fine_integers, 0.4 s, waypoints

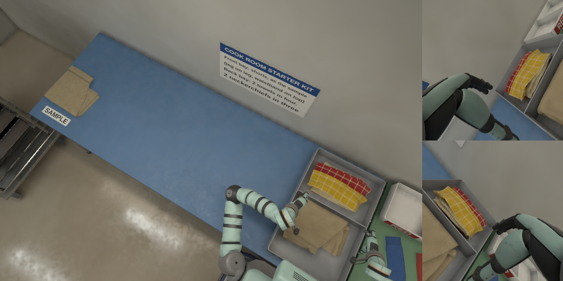R 494 -215 280, 11 0 -99, 99 11 10, 81, tips 12 -11 103, 18 89 104, 3 90 105. L 499 105 282, 24 1 -97, -93 29 -23, 81, tips 13 10 103, 18 -89 104, 3 -89 105. Base. Camera 124 308 1707, 28 20 -94, 53 -85 -2
49368,-21546,28038,20376,22874,1118,8060,1243,-1093,10308,1777,8882,10434,319,8951,10489,49859,10465,28153,-17449,23598,-2049,8060,1280,1038,10328,1752,-8888,10430,298,-8940,10496,0,0,0

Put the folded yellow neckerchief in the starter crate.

49198,-21652,28238,20372,22871,1121,8060,1249,-1095,10322,1768,8835,10460,326,8971,10486,49859,10465,28153,-17446,23596,-2049,8060,1289,1053,10354,1740,-8845,10447,303,-8960,10493,3,-68,-1
